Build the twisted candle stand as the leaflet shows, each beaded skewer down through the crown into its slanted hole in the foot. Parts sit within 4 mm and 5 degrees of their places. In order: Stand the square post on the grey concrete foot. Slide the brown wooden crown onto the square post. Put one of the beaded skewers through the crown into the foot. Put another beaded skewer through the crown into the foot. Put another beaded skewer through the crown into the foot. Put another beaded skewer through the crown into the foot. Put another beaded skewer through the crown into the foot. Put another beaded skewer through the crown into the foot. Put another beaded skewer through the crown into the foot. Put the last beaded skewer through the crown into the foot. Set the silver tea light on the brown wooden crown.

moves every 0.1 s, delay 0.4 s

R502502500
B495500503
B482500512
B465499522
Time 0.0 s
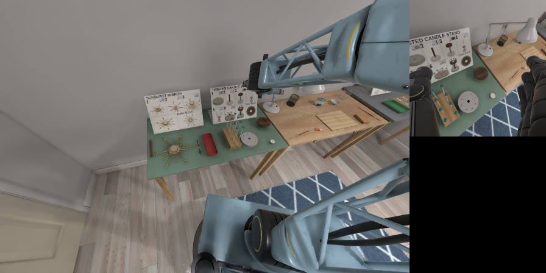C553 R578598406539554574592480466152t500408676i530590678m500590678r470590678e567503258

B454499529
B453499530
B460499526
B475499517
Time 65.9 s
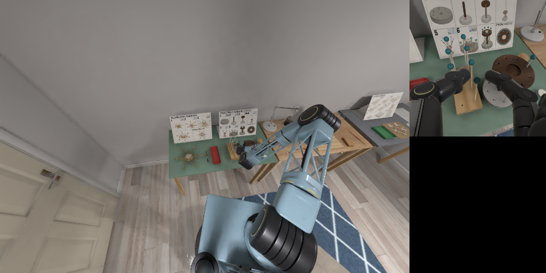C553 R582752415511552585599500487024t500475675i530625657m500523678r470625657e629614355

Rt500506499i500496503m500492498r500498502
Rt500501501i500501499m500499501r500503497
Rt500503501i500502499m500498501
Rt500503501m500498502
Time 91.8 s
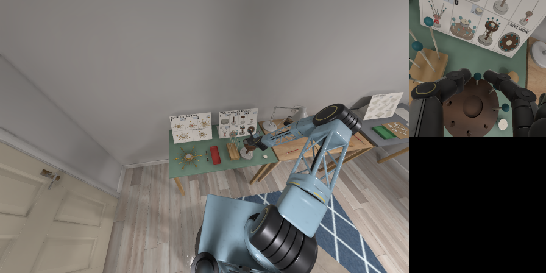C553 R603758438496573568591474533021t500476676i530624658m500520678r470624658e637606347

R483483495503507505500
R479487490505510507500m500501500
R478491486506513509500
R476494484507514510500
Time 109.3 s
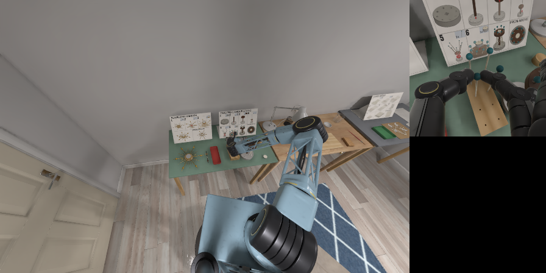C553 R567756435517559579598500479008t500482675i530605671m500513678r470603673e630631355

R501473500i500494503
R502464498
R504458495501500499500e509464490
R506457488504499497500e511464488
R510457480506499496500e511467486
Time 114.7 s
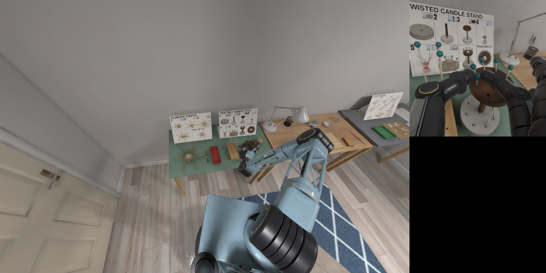C553 R595756419524521595597487478008t500482675i530596676m500513678r470608670e640644347

R501505501
R501503501
hold
hold
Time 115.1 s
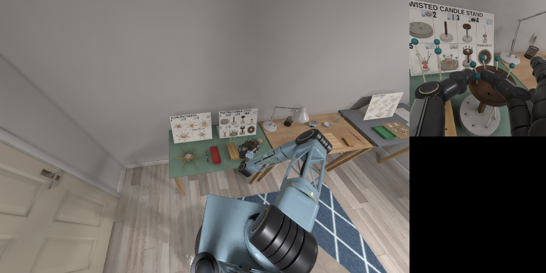C553 R595758420524521595597487478008t500482675i530596676m500513678r470608670e639645347

Rt500507498m500491497
Rt500499500m500499500
Rm500501500
hold
Rt500499499m500500499
Rt500499500m500501500
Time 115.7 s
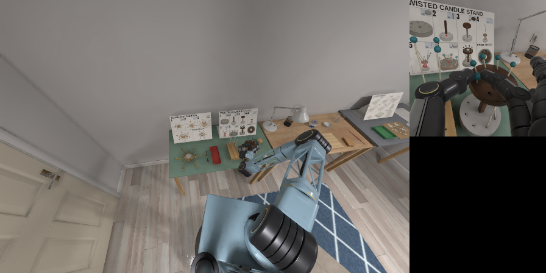C553 R596759420524521595597487478009t500482676i530596676m500514678r470608670e639646347

Rt500496500m500504500
Rt500496500
Rt500497500i500507497m500504500r500504497
Rt500499500i500517491r500508494
Ri500517490m500502500r500506496
Ri500512492r500512490
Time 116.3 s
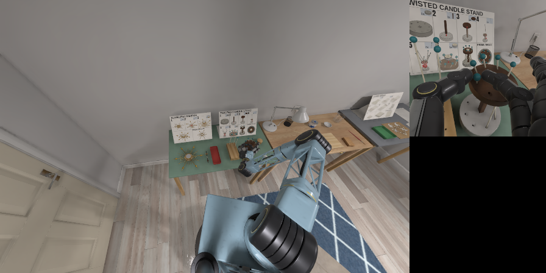C553 R596759420524521595597487478016t500478675i530596676m500517678r470608670e639646347

Ri500506496r500510492
Ri500507495r500508493
Ri500511491r500506495
R500501500i500506495
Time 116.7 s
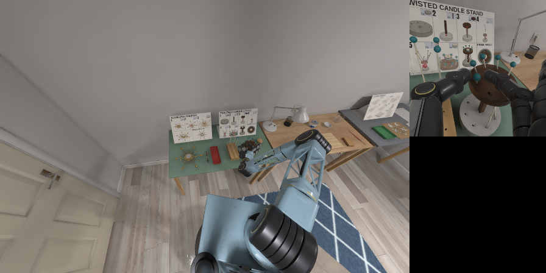C553 R596759420524521595597487478021t500476675i530611668m500521678r470614666e639646347

R500498499i500505496
R498493497i500504497
R496486496499500501500
R493481497498500501500t500498500m500502500
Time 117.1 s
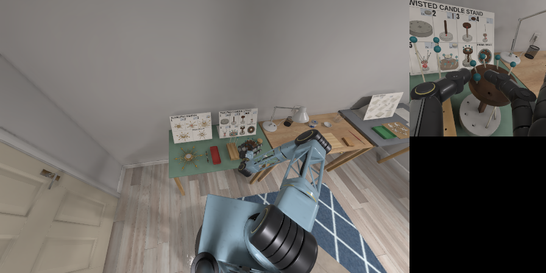C553 R596759420524521595597487478021t500476675i530620661m500521678r470623658e639646347

R490479504495499501500
R485481512491497501500
R481483522486496502500
R479486528483496502500
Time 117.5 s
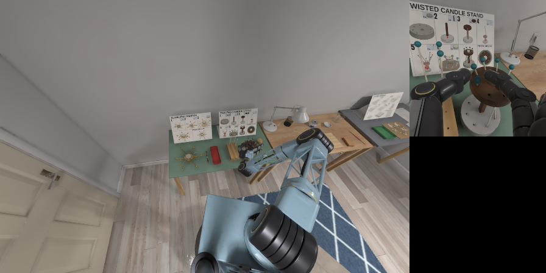C553 R594755419524522595597488479021t500476675i530624658m500521678r470624657e640644347

R478488531482496503500
R478490530482495503500
R483495525485496502500
R488500518488497502500
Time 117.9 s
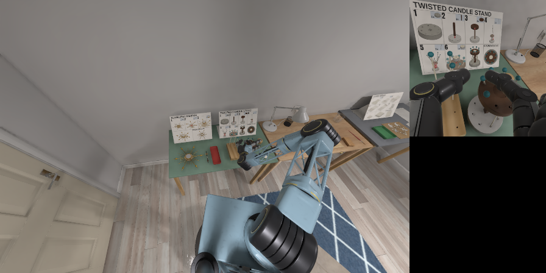C553 R588747425520535591598486484025t500475676i530625657m500523678r470624657e638630349

R493505510
R498505505497499500500
R500505501
R501503500499500500500
